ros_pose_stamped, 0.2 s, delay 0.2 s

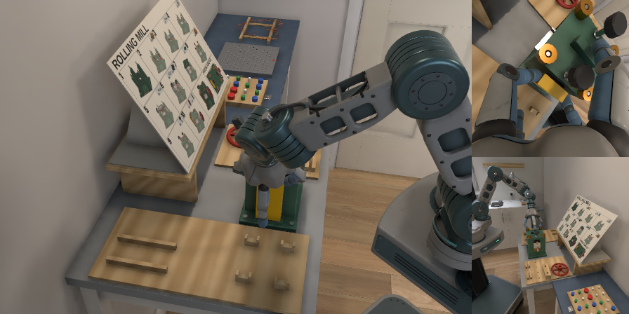R 376 272 139, 32 -42 -85, -79 -62 1, 51, tips 0 -34 157, 98 0 155, 0 36 157, -98 0 156. Base. Camera -187 835 849, 60 -49 -63, -63 -77 0
pose: {position: {x: 0.3759, y: 0.2724, z: 0.1389}, orientation: {x: 0.865, y: -0.420, z: 0.245, w: 0.125}}
gripper: {position: 0.0513}
thumb: {thumb_x: 0.0000, thumb_y: -0.0339, thumb_z: 0.1567}
index: {index_x: 0.0978, index_y: 0.0000, index_z: 0.1552}
middle: {middle_x: 0.0000, middle_y: 0.0364, middle_z: 0.1571}
ring: {ring_x: -0.0975, ring_y: 0.0000, ring_z: 0.1561}
base: {forward: 0.0000, left: 0.0000, turn_left: 0.000}

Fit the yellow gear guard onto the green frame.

pose: {position: {x: 0.3768, y: 0.2715, z: 0.1345}, orientation: {x: 0.864, y: -0.419, z: 0.246, w: 0.129}}
gripper: {position: 0.0531}
thumb: {thumb_x: 0.0000, thumb_y: -0.0362, thumb_z: 0.1567}
index: {index_x: 0.0984, index_y: 0.0000, index_z: 0.1549}
middle: {middle_x: 0.0000, middle_y: 0.0386, middle_z: 0.1571}
ring: {ring_x: -0.0974, ring_y: 0.0000, ring_z: 0.1562}
base: {forward: 0.0001, left: 0.0000, turn_left: -0.001}
